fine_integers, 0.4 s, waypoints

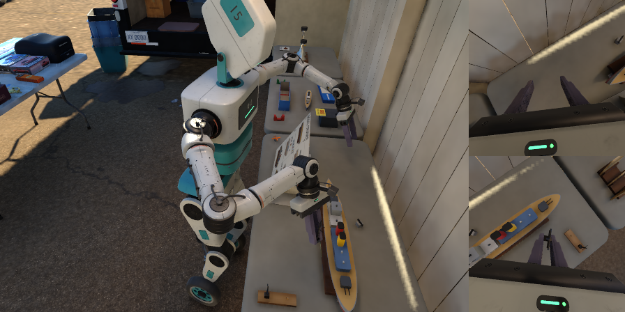R 489 -279 206, 30 -19 -93, -52 -86 0, 16. L 548 398 179, 41 -7 -91, -17 -99 0, 71. Base. Camera 479 -948 1016, -30 73 -61, 92 38 0
48871,-27902,20602,28855,-8057,5294,1630,54831,39845,17947,30218,-2527,6639,7099,0,0,0

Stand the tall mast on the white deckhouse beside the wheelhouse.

52518,-16358,20243,30716,-1305,5579,1136,54853,39841,17957,30220,-2530,6631,7099,-1,4,3
